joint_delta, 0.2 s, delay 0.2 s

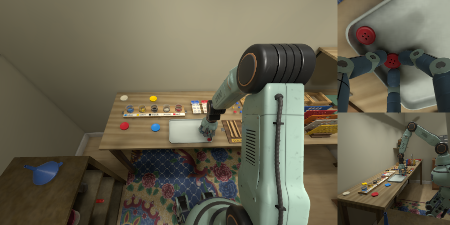R joints 9 36 115 -4 21 -31, 415 -86 19, 0 -5 -100, 90 43 -2, 20, tips 0 -19 147, 14 8 146, -16 9 147. Torso joints 272. Base. Camera 47 201 734, 61 -7 -79, -12 -99 0

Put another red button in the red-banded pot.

R500497500498503502481t500507497i496498497m509495496
